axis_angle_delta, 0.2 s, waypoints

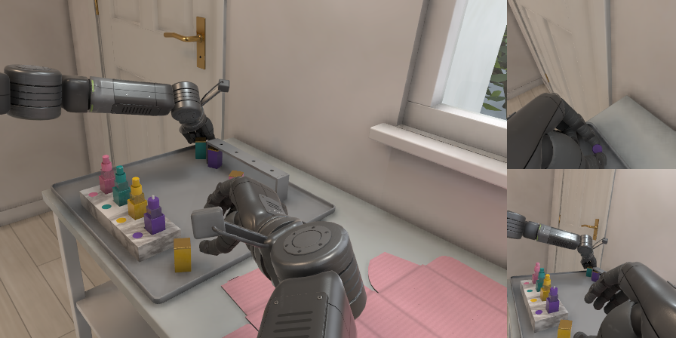R 431 -185 158, -9 71 -70, 66 57 50, 36, tips 15 21 124, 21 72 125, 4 72 125, -12 73 122, -28 75 109. L 798 285 19, 46 -15 -87, -31 -95 0, 2, tips 16 -33 125, 16 -56 126, 6 -44 69, -10 -41 61, -21 -40 55. Base. Camera 149 -551 472, 62 65 -44, 74 -68 5

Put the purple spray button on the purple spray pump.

right gripper: 3.7; thumb: 0.0 0.0 0.0; index: 0.0 0.0 0.0; middle: 0.0 0.0 0.0; ring: 0.0 0.0 0.0; little: 0.0 0.0 0.0
left position: 0.0 0.1 0.3; rotation: 0.92 0.17 0.36 0.1; gripper: 0.0; thumb: 0.0 -1.0 -0.3; index: 0.1 0.8 -0.2; middle: 0.0 0.0 -0.3; ring: -0.1 0.0 -0.2; little: 0.0 0.0 -0.2
base: 0.0 0.0 0.0
